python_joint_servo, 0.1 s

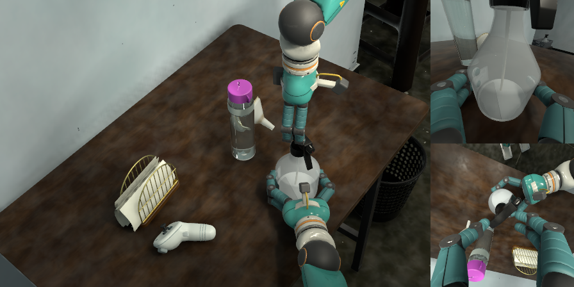R joints 8 137 19 121 -53 65 149, 394 -294 197, -1 0 -100, 32 95 0, 43, tips 0 -31 145, 12 30 147, -12 30 146. L joints 82 17 -81 85 -147 2 -65, 392 -298 33, 4 -98 -21, -100 -4 1, 79, tips 0 50 145, 12 -46 147, -12 -46 147. Torso joints 389. Camera 512 430 963, 4 -67 -74, -100 3 -8
right.servo_j([0.132, 2.386, 0.334, 2.112, -0.926, 1.143, 2.605])
right.gripper.move(0.043)
right.move_thumb(0.000, -0.031, 0.145)
right.move_index(0.012, 0.030, 0.147)
right.move_middle(-0.012, 0.030, 0.146)
left.servo_j([1.434, 0.295, -1.406, 1.487, -2.570, 0.038, -1.137])
left.gripper.move(0.079)
left.move_thumb(0.000, 0.050, 0.145)
left.move_index(0.012, -0.046, 0.147)
left.move_middle(-0.012, -0.046, 0.147)
torso.move(0.389)

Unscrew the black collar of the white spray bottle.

right.servo_j([0.121, 2.445, 0.264, 2.128, -0.903, 1.040, 2.904])
right.move_middle(-0.012, 0.029, 0.146)
left.servo_j([1.435, 0.294, -1.407, 1.485, -2.569, 0.036, -1.136])
left.gripper.move(0.064)
left.move_thumb(0.000, 0.021, 0.142)
left.move_index(0.012, -0.020, 0.143)
left.move_middle(-0.012, -0.021, 0.144)
